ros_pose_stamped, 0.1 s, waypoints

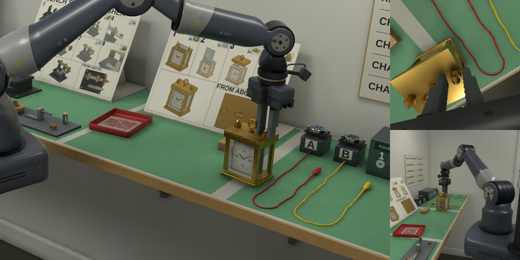R 565 -388 135, 0 0 -100, -11 -99 0, 24. Camera -561 -1279 697, 66 66 -37, 72 -69 6
pose: {position: {x: 0.5652, y: -0.3878, z: 0.1355}, orientation: {x: -0.999, y: 0.054, z: 0.002, w: 0.001}}
gripper: {position: 0.0238}

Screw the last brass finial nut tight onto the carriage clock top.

pose: {position: {x: 0.5662, y: -0.3880, z: 0.1359}, orientation: {x: -0.999, y: 0.052, z: 0.001, w: 0.001}}
